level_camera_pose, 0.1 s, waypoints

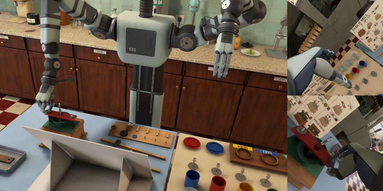R -375 627 897, 0 100 1, -26 1 -97, 9, tips 15 24 91, 15 53 92, 5 38 52, -8 36 46. L 261 331 762, 0 100 0, 25 0 97, 81, tips 13 10 103, 18 -89 104, 3 -89 105, -11 -90 102. Base. Camera 776, 3 51 86, 100 -6 0
R406657474500600501474501403009t500500500i500500500m500500500r500500500 L565583440500600500525500597081t500500500i500500500m500500500r500500500 B500500500

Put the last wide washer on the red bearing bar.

R406659474500600501475501403000t500505498i501495498 B499499500
